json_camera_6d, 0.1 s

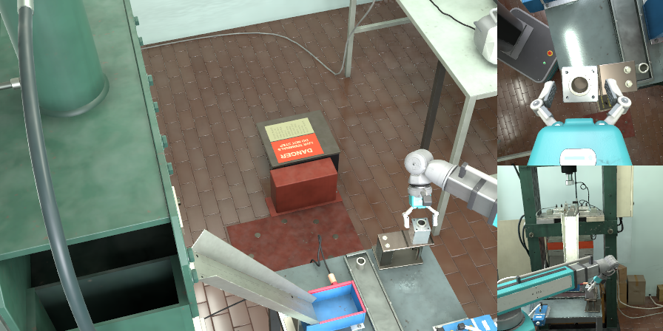R 510 181 1947, 7 98 17, -100 7 0, 70. Camera 2459, -5 -68 -74
{"arm": {"position": [0.510, 0.181, 1.947], "rotation": [0.015, 0.165, -0.986, -0.998, 0.069, -0.004], "gripper": 0.070}}

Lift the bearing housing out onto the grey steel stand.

{"arm": {"position": [0.508, 0.162, 1.926], "rotation": [0.015, 0.168, -0.986, -0.998, 0.069, -0.004], "gripper": 0.070}}
